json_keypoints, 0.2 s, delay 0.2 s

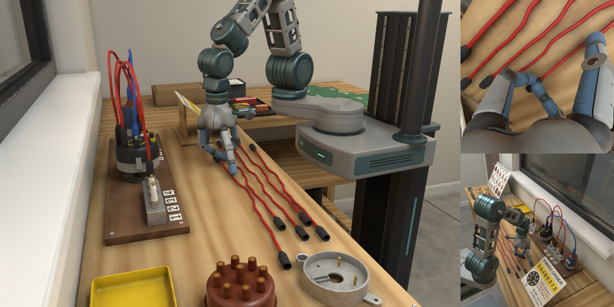R 440 -15 879, -1 -4 -100, 100 3 -1, 0, tips 0 -16 156, 111 0 148, 0 -2 145, -111 0 148. Base. Camera 755 963 1283, -32 -88 -36, -94 34 -2
{"arm": {"points": [440.8, -10.5, 999.1, 429.8, -15.1, 879.3, 449.8, -14.6, 879.1], "thumb": [0.0, -15.8, 155.7], "index": [111.4, 0.0, 148.0], "middle": [0.0, -2.0, 145.1], "ring": [-110.7, 0.0, 148.4]}, "base": [0.0, 0.0, 0.000]}

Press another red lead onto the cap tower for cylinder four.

{"arm": {"points": [440.9, -10.2, 999.9, 429.8, -14.9, 880.1, 450.2, -14.4, 879.9], "thumb": [0.0, -10.7, 153.4], "index": [110.0, 0.0, 149.3], "middle": [0.0, 5.0, 152.2], "ring": [-108.4, 0.0, 149.8]}}
